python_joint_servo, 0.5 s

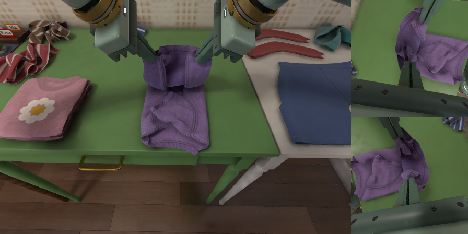R joints 118 36 -77 112 -120 91 -39, 570 -58 953, 37 39 -84, 93 -8 37, 2. L joints 125 38 -84 112 -114 83 -37, 573 59 955, 38 -40 -83, -92 -8 -38, 2. Torso joints 132. Base. Head 0 52. Camera 245 0 1153, 61 0 -79, 0 -100 0
right.servo_j([2.064, 0.635, -1.337, 1.951, -2.100, 1.588, -0.687])
right.gripper.move(0.002)
left.servo_j([2.176, 0.660, -1.473, 1.951, -1.990, 1.445, -0.637])
left.gripper.move(0.002)
torso.move(0.132)
base.move(0.000, 0.000, 0.000)
head.move(0.001, 0.909)

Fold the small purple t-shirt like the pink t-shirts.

right.servo_j([2.004, 0.689, -1.357, 2.145, -2.201, 1.557, -0.538])
right.gripper.move(0.003)
left.servo_j([2.125, 0.707, -1.497, 2.140, -2.110, 1.412, -0.469])
left.gripper.move(0.001)
